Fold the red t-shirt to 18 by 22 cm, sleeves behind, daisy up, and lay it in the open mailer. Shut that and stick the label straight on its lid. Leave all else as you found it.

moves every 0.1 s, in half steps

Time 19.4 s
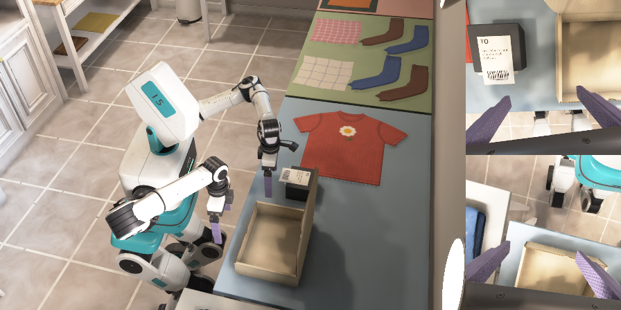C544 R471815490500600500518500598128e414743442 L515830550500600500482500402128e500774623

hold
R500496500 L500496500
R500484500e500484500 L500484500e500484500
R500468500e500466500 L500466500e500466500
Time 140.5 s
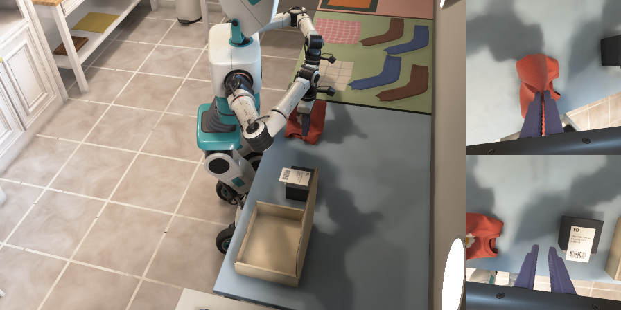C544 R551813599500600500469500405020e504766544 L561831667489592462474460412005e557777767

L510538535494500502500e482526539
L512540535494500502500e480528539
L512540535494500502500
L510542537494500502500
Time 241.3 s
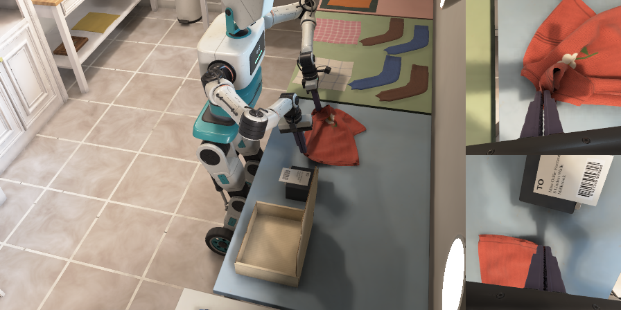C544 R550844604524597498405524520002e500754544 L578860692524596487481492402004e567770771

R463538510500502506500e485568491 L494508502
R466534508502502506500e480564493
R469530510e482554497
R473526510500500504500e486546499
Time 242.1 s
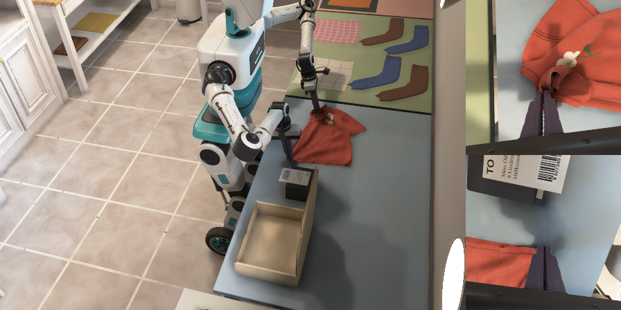C544 R538857608517599499404517522002e494776543 L577860692523596487480492402004e567770771

R482518505e488522499
R482518505500502502500e488524501
R484516505500502504500e490522501
R490508503e494510498
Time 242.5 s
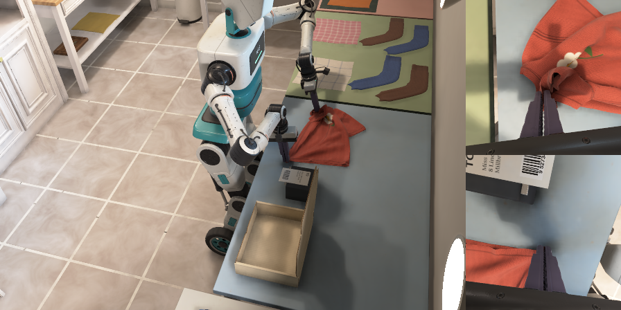C544 R533861609515599499404515523002e492781543 L577860692523596487480492402004e567771771

R496502500e498502498
Re502498500
hold
hold
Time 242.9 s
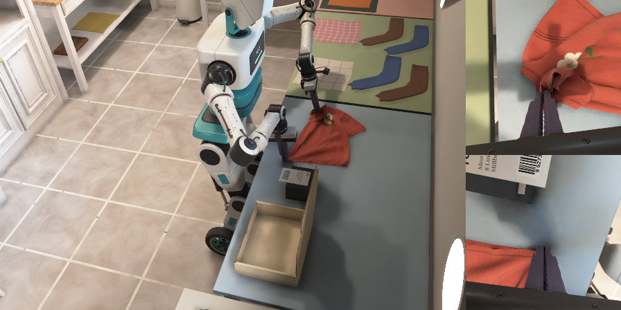C544 R533861610515599499404514523002e492781543 L577860692523596487480492402004e567770771

R500502500500498500510 L500502502500500500510
R500500500500498500513 L500502502500500500513
R498500500
R498500500500498500523 L500498498502500500512
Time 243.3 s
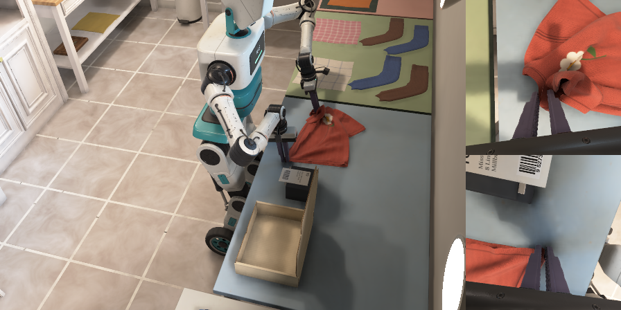C544 R533861610515599499403514522015e492781543 L577861692523596487480492402017e567771771

R498498500500496500500
R500498500500496500505 L500496498500500500506
R500498500
R500498500
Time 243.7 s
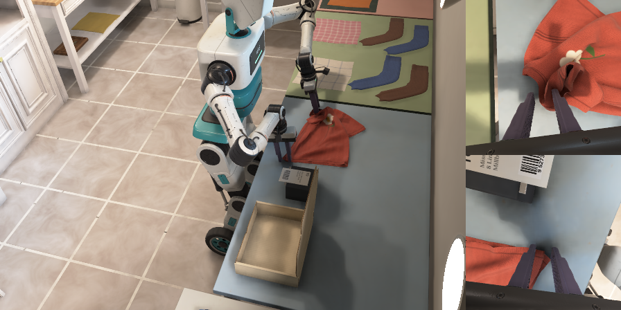C544 R532861610515599500403514520030e491781543 L576860692523596488480492402034e567770771

R500494500498498500500 L498494502500498502500
R498490500 L496490502500496502500
R498488500500498502500 L494488502500496502500
R498488500 L492486502500494502500
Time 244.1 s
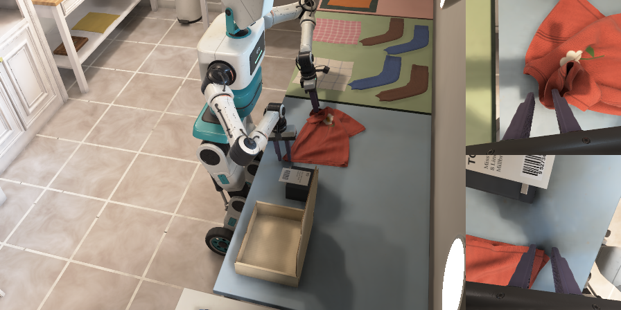C544 R532859610514599499403514518030e492780543 L576858692522597488482492402034e567770771

R498486500500498502500 L494484502498494504500
R498484500 L494482502498494504500
R498482500498498502500 L494480502500494504500
R500482500 L494478502500492504500
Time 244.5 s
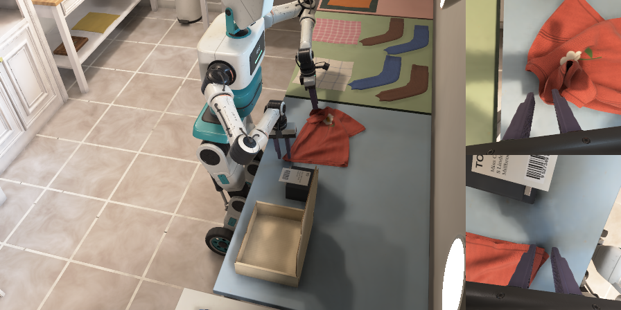C544 R532856610513599499402513517030e492779543 L574854693520597489487491401034e567768772

R500480500500496502500 L494476502500492504500
R498478498500496502500 L494472502500492504500
R498476500500496502500 L494470502498490506500
R498474500498496502500 L494468502498488506500
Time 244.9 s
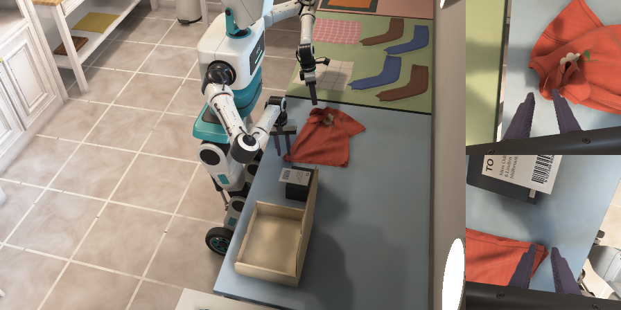C544 R532851609512599499402512514030e492777542 L573848693518598489494490401034e566765774

R498474500498496502500 L498462502500486506500
R502472500 L500458502500482506500
R508470500500500504500 L504454502500476506500
R514468499500500504503 L506448502500470506503
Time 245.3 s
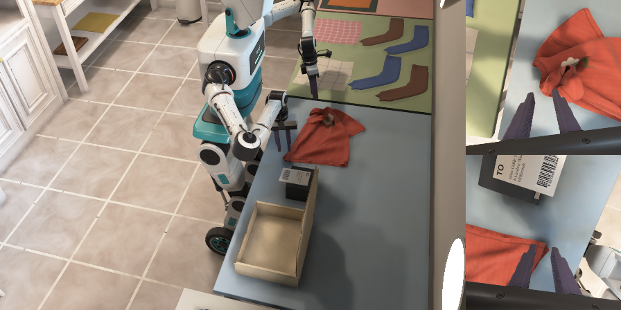C544 R532844609510599499401510512030e494774542 L573839694515599491509490401034e566762774

R526466498500500504500e520474503 L514444499500468506500
R532466496500500504504 L518440497500466506504
R538468496 L524440497500466508500
R544472495498500502500 L526444496500466508505e507470488
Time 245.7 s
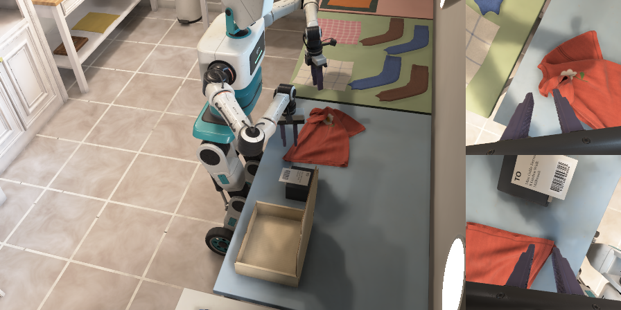C544 R539837609508600499401508512034e498769543 L577826694512599495534491406038e567757772

R548478495498500504500 L526450496500466506500
R548482493 L526458496500466506500
R546490493500502502500 L526468496500466504500
R546498493500502502503 L526476496500466504504
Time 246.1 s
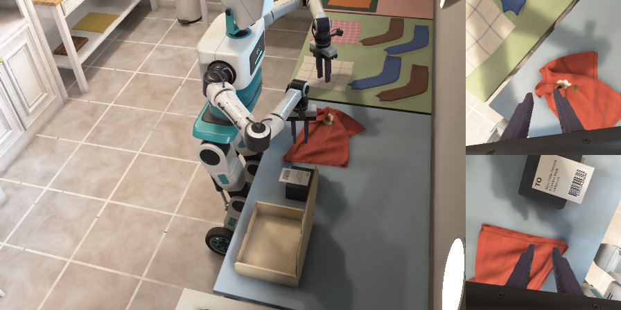C544 R549833608505600498401505513034e504767546 L582817693508600497558493419039e569752769

R546500491502504502500 L526480496500468504500
R546500491502504502504 L526482496500470504500
R546502491500504500500 L524484497500470504500
R544504493500504500500 L524486497500472502503
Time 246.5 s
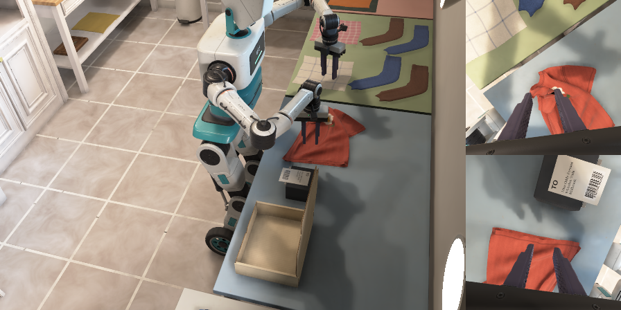C544 R559833606503600499401503516038e509768549 L588813692505600499576496435043e571751766

R544504491500506502500 L524488497500474502500
R542504491 L524490495500476502500
R540504494500504500500 L522492495500478502500
R536504494 L520494497500480502500
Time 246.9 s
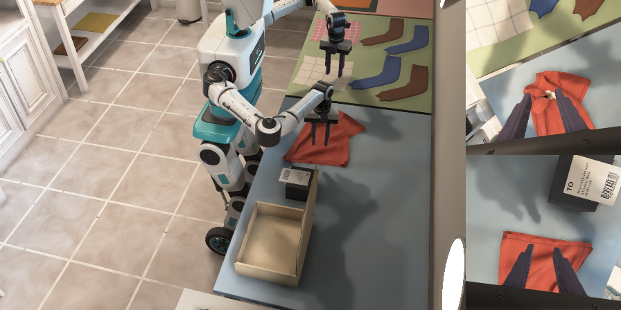C544 R568834604501600499402501519038e514768552 L593810691503600500587498450046e572750763

R532504494500502500500 L518496497498484502500
R530506492500502500500 L516496497498484502503
R528506494500502500500 L514498499500486502500
R526506494500502500500 L514498499500488502500e503492490
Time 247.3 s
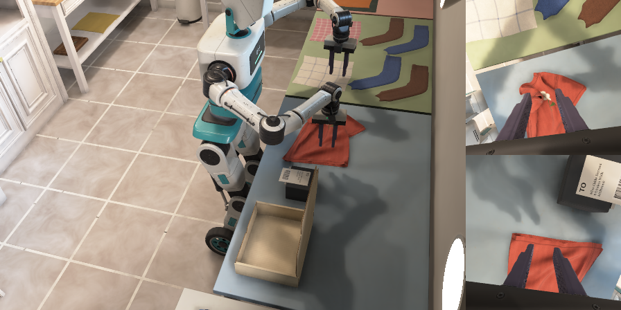C544 R575835603501600500402501521038e517769555 L596809691501600500592499461046e573749762

R524506497500502500500 L512500497500488500500
R520506497500502500500 L512498497500490500500
R518504495500502500500 L510500497500492502500
R518504495 L510500497500492502500
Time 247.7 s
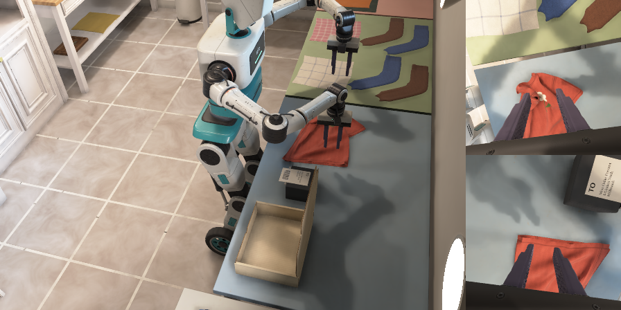C544 R579836602500600500402500522038e519769557 L599809690500600500595500468049e573748760

L506500500500494500500
hold
R500500500
hold
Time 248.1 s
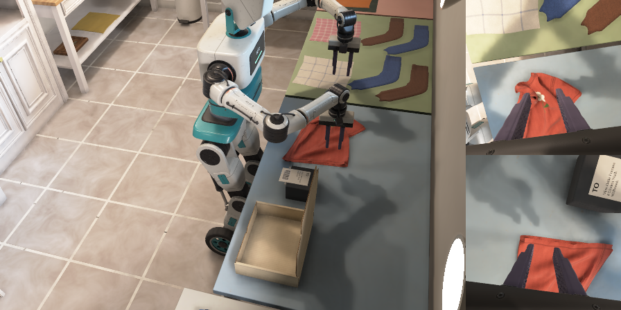C544 R581837602500600500403500522038e520769558 L600809690500600500596500471049e573748760

R500502500
R492506504
R485510509
R481514509
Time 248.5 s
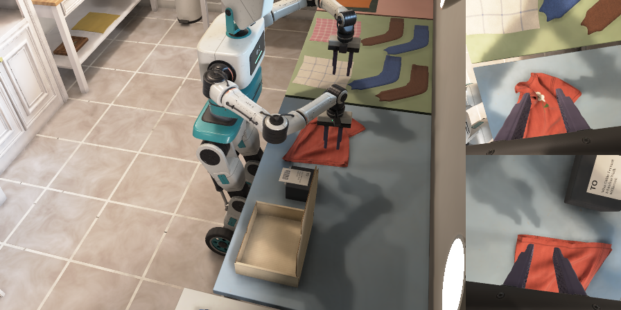C544 R579838603500600500403500522038e519770557 L600809690500600500596500471049e573748760

R477518511
R471524514500498500500
R467526516e487508491
R463530518e490508493
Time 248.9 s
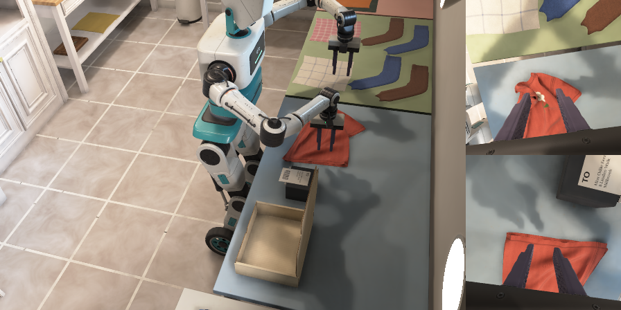C544 R572844606501600499402501521038e517772556 L600809690500600500596500471049e573748760

R463534520500498500500
R463538520
R467540516502498502500 L500500500
R473538512502498502500
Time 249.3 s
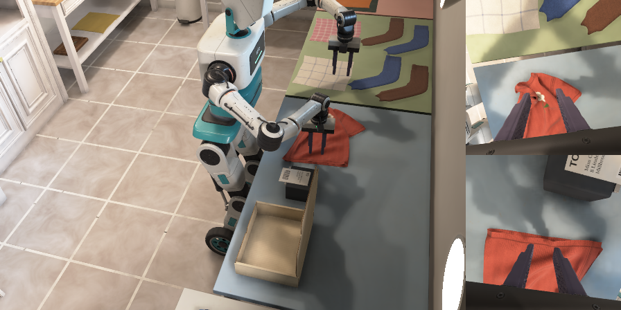C544 R564852610500600500402500520038e515776554 L600809690500600500596500471049e573749760

R480536507500498500500
R486534505
R490530503
R492526502
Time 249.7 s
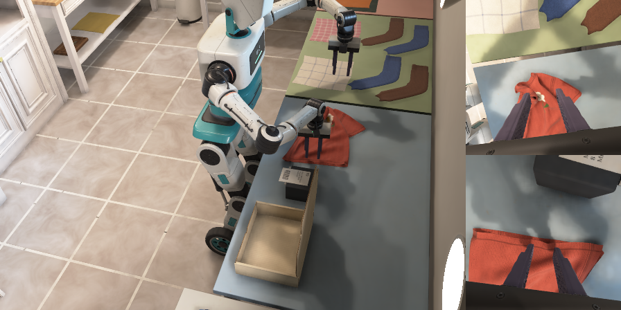C544 R562858611500600500402500519038e513779554 L600809690500600500596500471049e573749760

R494522502
R496518502
R498514500
R500512500
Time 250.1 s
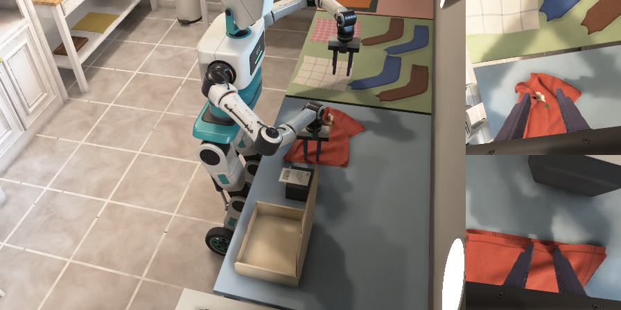C544 R561863611500600500402500519038e513781555 L600809690500600500596500471049e573749760

R500510500
R500504500500500500497
R500502500500500500508
R500502500500500500490
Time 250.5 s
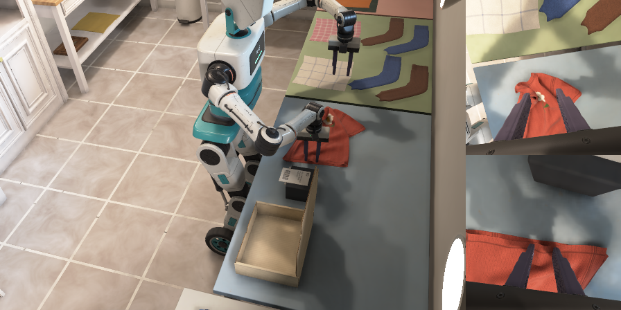C544 R561864611500600500402500519036e513782555 L600809690500600500596500471049e573749760

hold
hold
hold
hold
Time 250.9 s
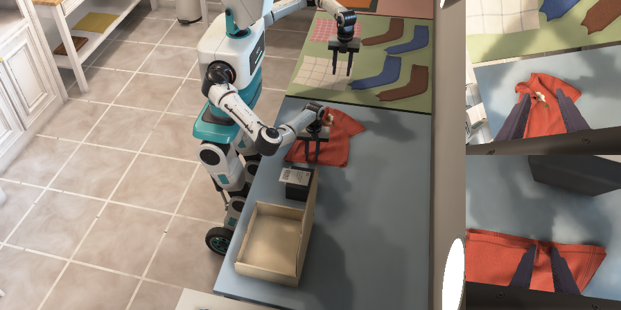C544 R561864611500600500402500519028e513782555 L600809690500600500596500471049e573749760

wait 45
R498502500500500500490
R498502500500500500490
R500502500500500500490
hold
hold
hold
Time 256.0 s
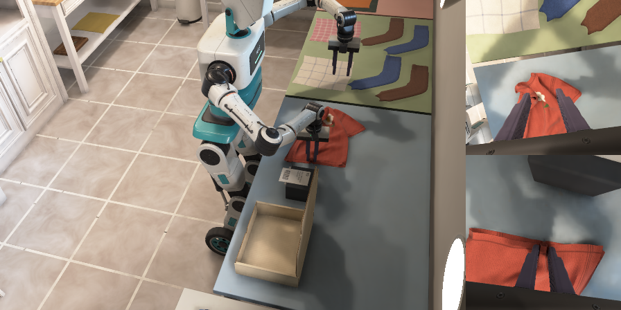C544 R561864611500600500402501519018e513782555 L600809690500600500596500471049e573749760

R500502500500500500492
hold
hold
hold
R498502500500500500495
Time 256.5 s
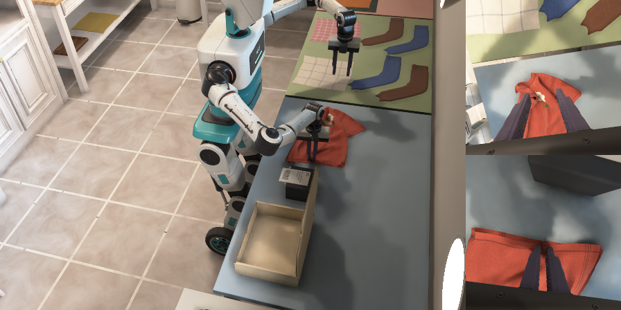C544 R561864611500600500402501519011e513782555 L600809690500600500596500471049e573749760

R498502500500500500495
hold
R500502500
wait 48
R500502500500500502503
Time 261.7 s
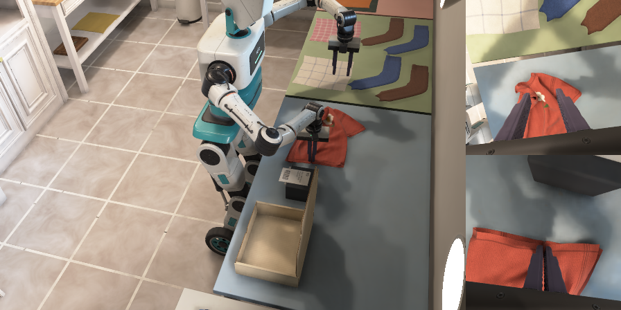C544 R561864611500600500402501519004e513782555 L600809690500600500596500471049e573749760

hold
R500500500500500500511
hold
R500498498500500500510
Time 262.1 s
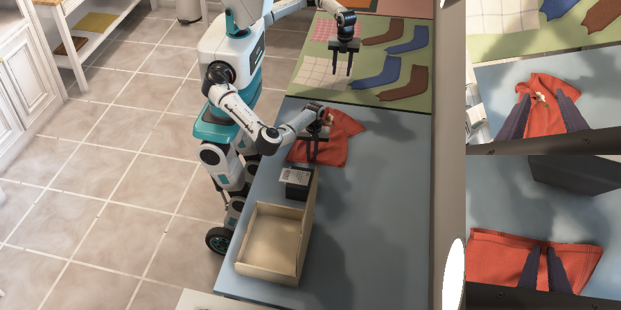C544 R561863611500600500402500519024e513782555 L600809690500600500596500471049e573749760

hold
R500498500500500500505
hold
R500496500
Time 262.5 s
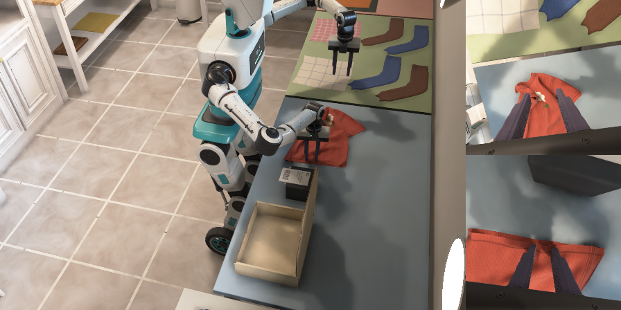C544 R561863611500600500402500519030e513782555 L600809690500600500596500471049e573749760

R500492500
R500486500
R500482502
R500480504500500500505
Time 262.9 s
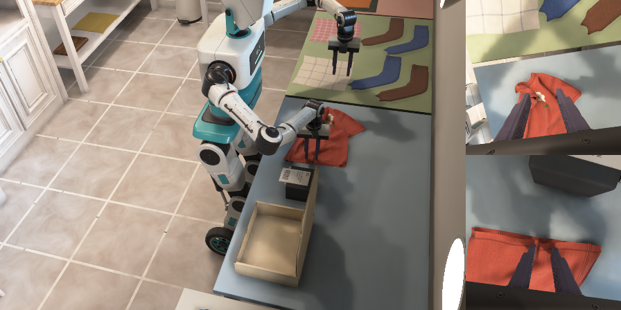C544 R561860611500600500402500519030e513781555 L600809690500600500596500471049e573749760

R498476504
R494474506500500500508
R493474508
R493474514500498500503
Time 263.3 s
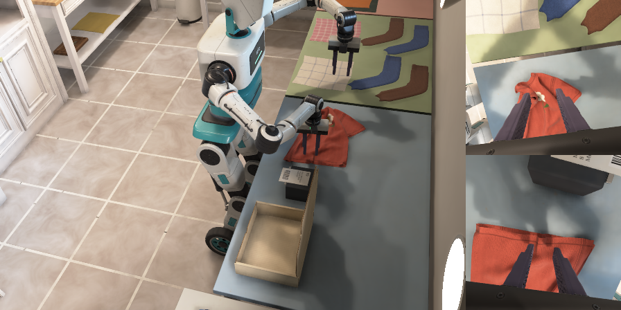C544 R560855612500600500402500519038e513779554 L600809690500600500596500471049e573749760

R491474523500496500500
R488476531500494500503e514486507
R484480539500494500500
R483484543500496502500
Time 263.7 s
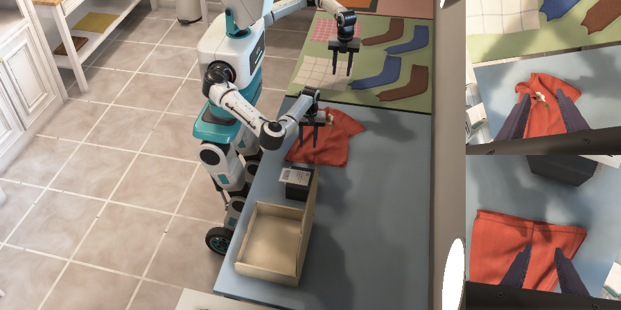C544 R556849620501600500401501515044e516776556 L600809690500600500596500471049e573748760

R483486545500496502500
R485490541500496500503
R486494535
R488496529502498500500
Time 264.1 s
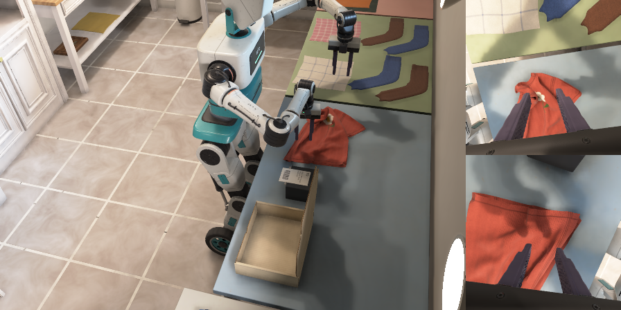C544 R553847628500600499401501513047e521777561 L600809690500600500596500471049e573749760

R490496525
R493498516
R497500508
hold
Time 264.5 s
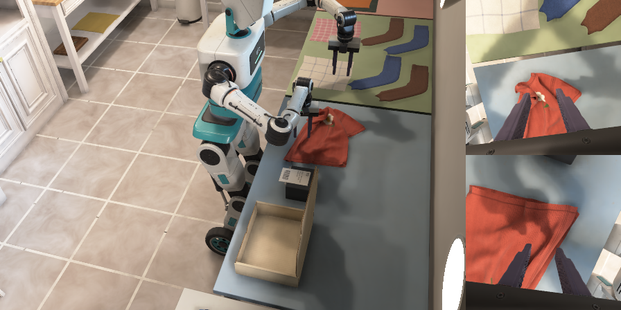C544 R552847631501600500401501513047e522777562 L600809690500600500596500471049e573749760

hold
hold
R495502490500498500500
R489504483
R482506475500498500500
